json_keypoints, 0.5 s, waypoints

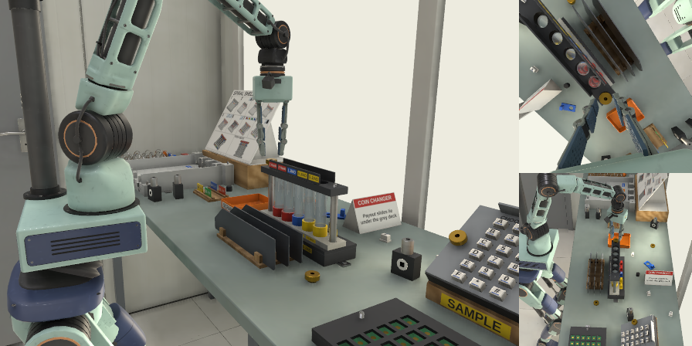R 460 64 221, 0 0 -100, -95 32 0, 35. Base. Camera -27 -887 383, 42 88 -21, 90 -43 0
{"arm": {"points": [459.4, 64.0, 340.7, 485.5, 55.5, 220.7, 433.5, 73.2, 220.7]}, "base": [0.0, 0.0, 0.000]}

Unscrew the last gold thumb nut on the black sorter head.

{"arm": {"points": [460.2, 63.3, 340.5, 462.2, 36.7, 220.4, 457.5, 91.4, 220.7]}, "base": [-0.2, 0.0, 0.000]}
